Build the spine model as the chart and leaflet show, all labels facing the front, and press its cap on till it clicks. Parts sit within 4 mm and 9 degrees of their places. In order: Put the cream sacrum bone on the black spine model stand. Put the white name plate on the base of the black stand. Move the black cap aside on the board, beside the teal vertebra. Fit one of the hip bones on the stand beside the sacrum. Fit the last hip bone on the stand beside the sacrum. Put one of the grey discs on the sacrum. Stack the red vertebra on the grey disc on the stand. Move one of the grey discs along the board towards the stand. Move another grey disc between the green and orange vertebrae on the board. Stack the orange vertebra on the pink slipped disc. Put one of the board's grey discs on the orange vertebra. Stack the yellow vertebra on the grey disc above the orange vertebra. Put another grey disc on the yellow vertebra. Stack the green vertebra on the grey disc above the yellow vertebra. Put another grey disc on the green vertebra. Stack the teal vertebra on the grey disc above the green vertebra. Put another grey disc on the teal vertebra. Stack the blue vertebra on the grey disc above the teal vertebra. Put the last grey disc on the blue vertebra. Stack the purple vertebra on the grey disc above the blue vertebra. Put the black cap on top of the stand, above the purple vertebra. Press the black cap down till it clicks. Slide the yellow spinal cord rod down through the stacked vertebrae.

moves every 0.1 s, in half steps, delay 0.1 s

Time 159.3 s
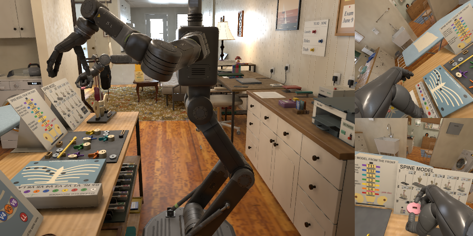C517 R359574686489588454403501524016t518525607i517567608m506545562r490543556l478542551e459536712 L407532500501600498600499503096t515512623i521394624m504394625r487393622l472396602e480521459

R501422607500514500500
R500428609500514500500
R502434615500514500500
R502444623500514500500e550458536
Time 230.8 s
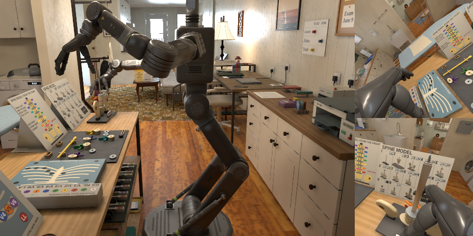C517 R370592725498588453400500505096t515488623i524601626m506606625r490540566l478539560e465547732 L405533521501600497600499503096t515512623i521394624m504394625r487393622l472396602e477522479

Re546526510
Re543528506
Re541532503
Re538536498
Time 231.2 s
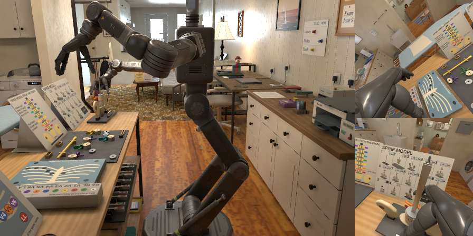C517 R370592725498588453400500505096t515488623i524601626m506606625r490540566l478539560e464554727 L405533521501600497600499503096t515512623i521394624m504394625r487393622l472396602e477522479

Re535538495
Re532540490
R493508505e531540488
Re533528499
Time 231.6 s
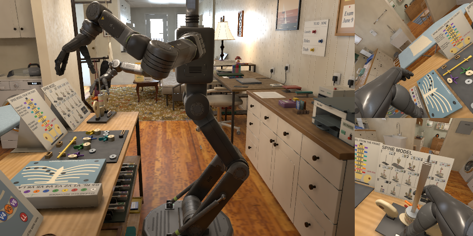C517 R370592725498588453400500505096t515488623i524601626m506606625r490540566l478539560e462560721 L405533521501600497600499503096t515512623i521394624m504394625r487393622l472396602e477522479

hold
hold
hold
R492498506
R492492513
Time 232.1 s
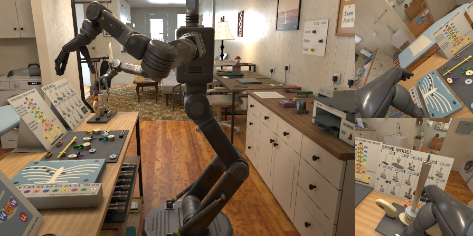C517 R370592725498589454400500505096t515488623i524601626m506606625r490540566l478539560e461561721 L405533521501600497600499503096t515512623i521394624m504394625r487393622l472396602e477522479

R495486535
R506484554500504500500t500507501i500500499m500497500
R538488551500514500500t500512501i500494499m500491500
R573494535500524500500t500515501i500491499m500487500
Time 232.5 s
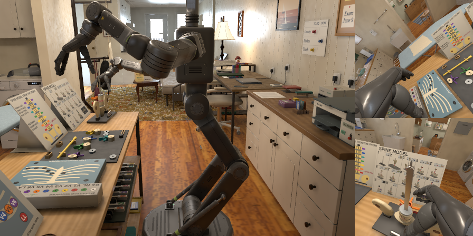C517 R374588733496589454400500509092t515494624i523599626m506603625r490540566l478539560e465559724 L405533521501600497600499503096t515512623i521394624m504394625r487393622l472396602e477522479

R593498504500530500500t500513500i500493499m500487500
R594504471500532500500t500511500i500492499m500488500e671548518
R574520431501536497500m500489500e649556487
R550534400501544497500i500495500m500495500
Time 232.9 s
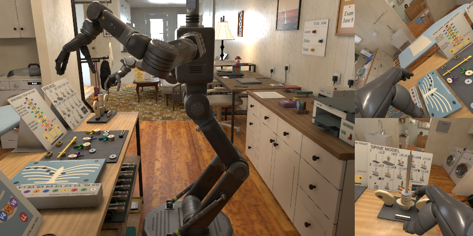C517 R394588728485589457405500533064t515509624i523588625m506587625r490540566l478539560e491569727 L406533521501600497600499503096t515512623i521394624m504394625r487393622l472396602e477522479

R524542381501548497500t500502500i500499500m500500501
R507546373499550498500t500506500i500497500m500499500r500500499l500500499
R495548370499552498500t500501500m500498500r499500500l501500500
R489548369499552498500t500502500r500500499
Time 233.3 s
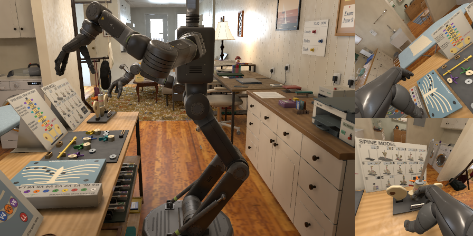C517 R397597702472590466423500564057t515513624i523585625m506584625r490540566l479539559e497584710 L405533521501600497600499503096t515512623i521394624m504394625r487393622l472396602e477522479

R488546370500552500500t500498500i500498500r500500501
R488546370501552497500
R488546367501552497500e491528392
R486546368501550497500e476510437
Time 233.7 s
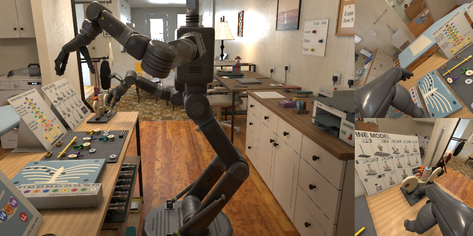C517 R395605675462590479453501588057t515512624i523583625m506583625r490540567l479539560e491594682 L405533520501600497600499503096t515512623i521394624m504394625r487393622l472396602e477522479

R486548371502548499500e470504433
R487548375502546499500e476502402
R488540384499538498500e481496409
R489534400499530498500t500499500e473490441
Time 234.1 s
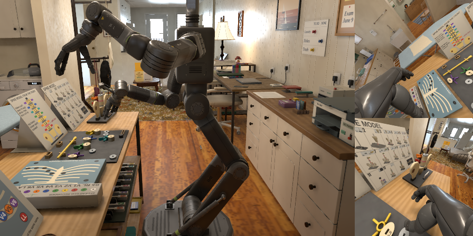C517 R393615646458590494487500599057t515511624i523583625m506583625r490540567l479539560e479593663 L405533520501600497600499503096t515512623i521394624m504394625r487393622l472396602e477522479

R490526429500522500500e477492474
R491522455500514500500e489496491
R494514477499506498500e502500503
R495508489499502498500e510504510
